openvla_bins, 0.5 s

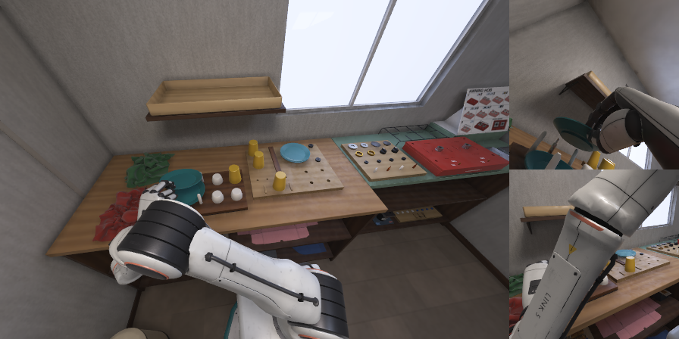R -366 88 731, 15 -34 93, 7 -93 -36, 0, tips 21 60 175, 34 79 178, 9 79 178, -15 61 79, -31 59 72. Base. Head -8 45. Camera 1590, 0 -71 -70

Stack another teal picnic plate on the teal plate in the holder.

128 154 156 113 126 131 0 128 127 128 127 127 128 128 128 128 128 128 128 128 128 128 128 128 128 128 128
